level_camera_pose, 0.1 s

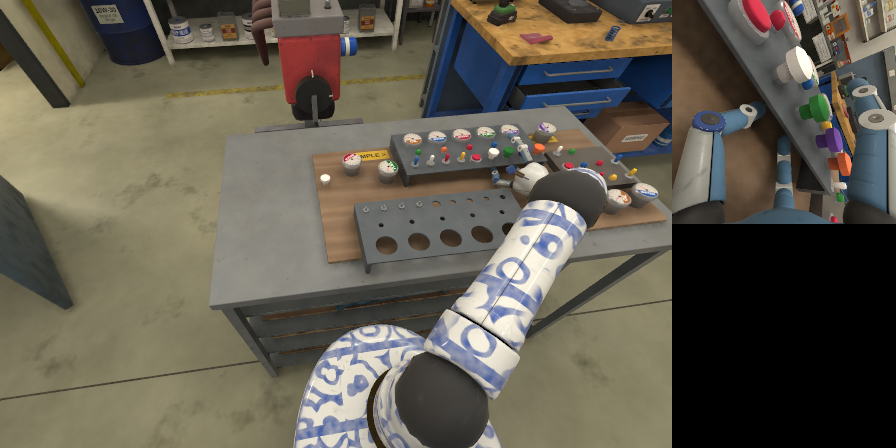R 497 636 702, -21 32 93, 82 -47 34, 82, tips 0 -32 146, 71 41 146, -28 16 147. Base. Camera 1542, 0 80 60, 100 0 0
R624659426479532593582453534082t500500500i500500500m500500500 B500500500

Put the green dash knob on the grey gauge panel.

R623659430481527594583452530082
